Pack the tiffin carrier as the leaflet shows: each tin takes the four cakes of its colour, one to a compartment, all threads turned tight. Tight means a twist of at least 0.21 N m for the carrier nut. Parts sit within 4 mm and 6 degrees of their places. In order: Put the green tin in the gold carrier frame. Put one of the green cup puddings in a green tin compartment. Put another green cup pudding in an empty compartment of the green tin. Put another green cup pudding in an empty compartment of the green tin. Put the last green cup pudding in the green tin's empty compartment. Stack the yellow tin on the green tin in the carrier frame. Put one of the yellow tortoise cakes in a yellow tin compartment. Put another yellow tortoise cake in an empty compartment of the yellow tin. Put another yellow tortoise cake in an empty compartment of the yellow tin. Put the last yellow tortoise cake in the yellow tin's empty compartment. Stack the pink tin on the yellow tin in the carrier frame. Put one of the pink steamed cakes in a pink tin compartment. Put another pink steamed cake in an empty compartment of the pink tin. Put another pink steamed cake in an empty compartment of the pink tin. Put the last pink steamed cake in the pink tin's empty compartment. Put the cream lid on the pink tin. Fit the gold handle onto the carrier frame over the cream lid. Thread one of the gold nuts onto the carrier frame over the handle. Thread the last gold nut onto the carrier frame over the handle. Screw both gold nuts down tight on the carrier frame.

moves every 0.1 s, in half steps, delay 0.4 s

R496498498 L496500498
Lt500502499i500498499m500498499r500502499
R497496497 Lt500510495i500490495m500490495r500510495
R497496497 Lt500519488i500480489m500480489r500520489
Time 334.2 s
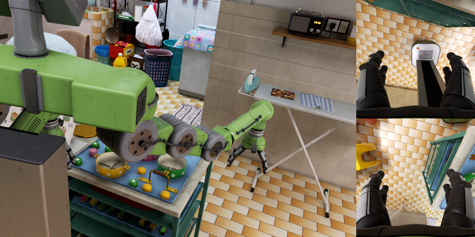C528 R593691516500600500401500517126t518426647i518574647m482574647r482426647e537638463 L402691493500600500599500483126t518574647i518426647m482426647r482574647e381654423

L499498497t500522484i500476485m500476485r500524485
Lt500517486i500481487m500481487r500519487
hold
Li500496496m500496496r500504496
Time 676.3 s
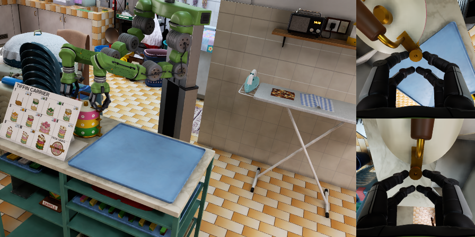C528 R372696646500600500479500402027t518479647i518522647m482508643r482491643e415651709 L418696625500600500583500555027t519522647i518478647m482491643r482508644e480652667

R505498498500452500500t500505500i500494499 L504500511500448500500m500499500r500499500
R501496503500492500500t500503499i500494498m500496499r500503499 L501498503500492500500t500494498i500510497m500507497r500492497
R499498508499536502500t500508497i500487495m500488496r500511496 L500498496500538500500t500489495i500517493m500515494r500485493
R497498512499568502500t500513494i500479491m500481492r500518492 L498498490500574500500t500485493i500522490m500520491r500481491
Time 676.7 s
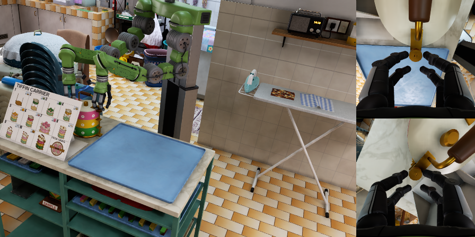C528 R372696643500600500543500410027t518479647i518522647m482517646r482483646e414648707 L420696628500600500527500596027t519521647i518479647m482482646r482517646e482656669

R497498516500582500500t500515494i500479491m500484492r500516492 L496496489500590500500t499486494i500521491m500514494r500487494
R499498517500586500500t500516494i500478491m500489495r500512495 L493496490500592500500t499485495i500522492r500490496
R501496518500586500500 L492496492499592502500e492474494
R503496519500584500500 L492496494499592502500t500485494i500521492
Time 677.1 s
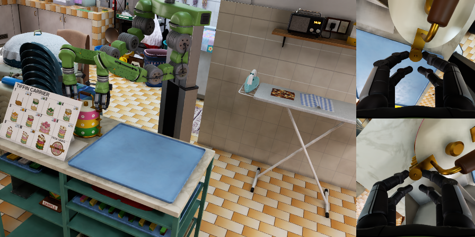C528 R372696643500600500552500415023t518480647i518519647m482512645r482488645e415648707 L420696628500600500516500599023t519519646i518480647m482489644r482509644e482657669

R505496518500584500500 L489496495499592502500
R506498516500578500500t500511496i500483494m500492496r500508496 L490496498497586501500t500489496i500516494m500507497r500493497
R506498511500552500500t500503499i500494498m500497499r500503499 L493496501497556501500t500496499i500506498m500503499r500498499
R503496508500518500500t500499500i500501500m500501500r500499500 L498496504500518500500t500501500i500499500m500499500r500501500
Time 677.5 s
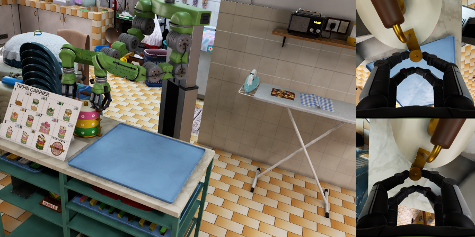C528 R372696646500600500493500400021t518481646i518518646m482506643r482494642e415650708 L419696626500600501574499567021t518519646i518481646m482494642r482505642e481653668

R500498500500472500500t500499500m500501500r500499500 L507498505500468500500t500501500i500499500m500499500r500501500
R496498494500432500500t500498500i500501500m500502500r500498500 L513498506500426500500t500502500i500499500m500498500r500502500
R497498492500414500500t500498500i500502500m500502500r500498500 L514500508500408500500t500502500i500498500m500498500r500502500e504518502
R500496491500412500500t500494500i500505500m500508501r500492501e496484489 L513498510500404500500t500505500i500495500m500492501r500508501e505514502
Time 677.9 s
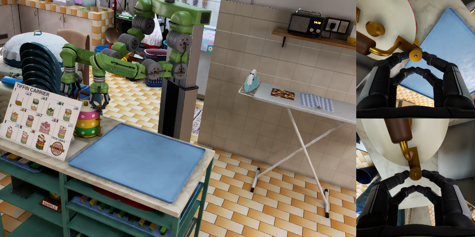C528 R372696648499600500444500417022t518481646i518519647m482506643r482494643e415653710 L417696624500600499599500516022t518519647i518481647m482493643r482505642e480650667

R502498490500412500500t500496500i500505500m500513502r500487502e498486490 L511500514500404500500i500496500m500488503r500513503
R505498489500412500500t500503500i500496500m500506503r500494503e498486490 L511500516500404500500t500496500i500504500m500495504r500506504
R507496490498412499500m500501502e500484491 L508498517500406500500r500502503
R508500492498418499500t500505500e501490494 L506498516500412500500t500494500i500506500m500502501
